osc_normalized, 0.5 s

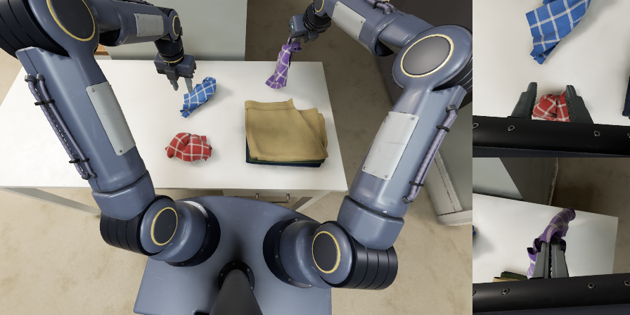R 724 -93 1051, 49 20 -85, 39 -92 1, 2. L 518 266 980, 0 0 -100, -4 -100 0, 40. Base. Head 9 66. Camera 33 9 1557, 40 6 -91, 15 -99 0

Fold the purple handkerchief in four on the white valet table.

[-0.026, 0.107, 0.444, 0.084, -0.192, 0.003, 1.00, 0.000, 0.000, 0.000, 0.000, 0.000, 0.000, 0.28, 0.000, 0.000, 0.000, 0.000, 0.000]
